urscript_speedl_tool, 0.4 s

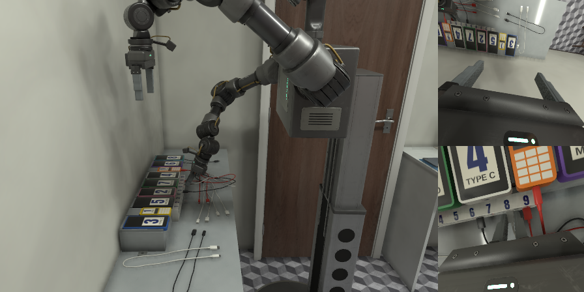R -149 661 1310, -49 87 -1, -2 0 100, 15. L -221 163 918, 0 100 0, -5 0 -100, 110. Base. Camera 1502, 0 34 94, 100 0 0

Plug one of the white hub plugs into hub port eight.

speedl(in_tool([-0.003, 0.002, -0.004, 0.01, 0.00, 0.00]), a=5) # right
rq_move(197) # right
speedl(in_tool([0.000, 0.000, 0.000, 0.00, 0.00, 0.00]), a=5) # left
rq_move(0) # left
set_base([0.000, 0.000, 0.000])
